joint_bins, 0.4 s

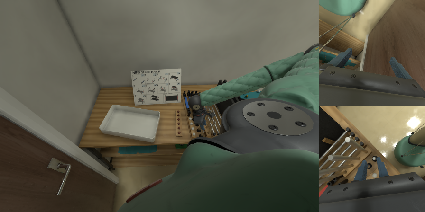R joints 71 93 -120 130 66 -80 22, 265 -549 933, -43 -18 -89, -38 92 -1, 28. L joints -57 34 -15 122 -18 -34 37, 155 298 697, 49 -6 -87, 21 98 5, 110. Torso joints 898. Base. Head -38 50. Camera 112 -51 1653, 51 -40 -77, -62 -79 0

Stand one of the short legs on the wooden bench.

122 124 124 126 124 129 129 66 128 128 128 128 128 128 128 255 128 128 128 128 128 128
